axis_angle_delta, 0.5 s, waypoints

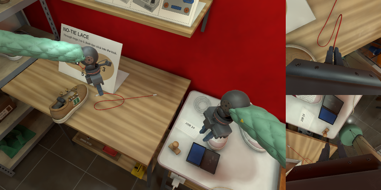R 570 -431 197, -11 24 -97, -90 -44 0, 24. L 725 86 129, -19 -18 -96, -74 -62 26, 6. Base. Camera 152 -287 928, 60 16 -79, 24 -97 -1

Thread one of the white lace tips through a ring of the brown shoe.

right position: 0.0 0.0 0.0
left position: -3.1 9.9 1.8; rotation: -0.04 0.16 -0.99 41.1; gripper: 0.6
base: 0.0 0.0 0.0
